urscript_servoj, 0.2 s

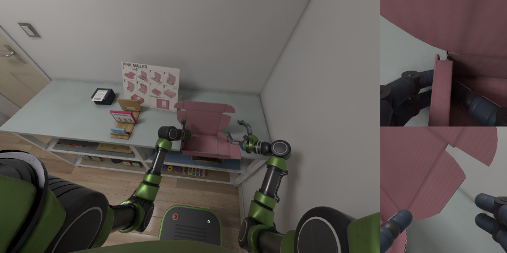R joints 20 -3 115 62 -101 -3, 559 -177 969, 83 53 -17, 53 -64 56, 66, tips 0 -42 145, 12 41 147, -12 41 147. L joints -9 0 106 33 -72 86, 580 103 825, 55 6 -83, 2 -100 -6, 8, tips 0 12 144, 12 -13 146, -12 -12 145. Torso joints 590. Base. Head 7 54. Camera 105 8 1586, 58 7 -81, 12 -99 0
servoj([0.3512, -0.0525, 2.0020, 1.0874, -1.7556, -0.0514]) # right
rq_move(122) # right
set_thumb([0.000, -0.042, 0.145]) # right
set_index([0.012, 0.041, 0.147]) # right
set_middle([-0.012, 0.041, 0.147]) # right
servoj([-0.1618, 0.0054, 1.8472, 0.5750, -1.2501, 1.5015]) # left
rq_move(239) # left
set_thumb([0.000, 0.012, 0.144]) # left
set_index([0.012, -0.013, 0.146]) # left
set_middle([-0.012, -0.012, 0.145]) # left
set_torso([0.590])
set_base([0.000, 0.000, 0.0000])
set_head([0.1207, 0.9481])

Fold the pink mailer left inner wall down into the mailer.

servoj([0.3510, -0.0517, 1.9979, 1.0982, -1.7577, -0.0154]) # right
rq_move(121) # right
servoj([-0.1587, 0.0068, 1.8464, 0.5802, -1.2564, 1.4943]) # left
rq_move(255) # left
set_thumb([0.000, 0.002, 0.140]) # left
set_index([0.012, -0.004, 0.142]) # left
set_middle([-0.012, -0.005, 0.142]) # left
set_base([0.000, 0.000, 0.0002])
set_head([0.1181, 0.9484])
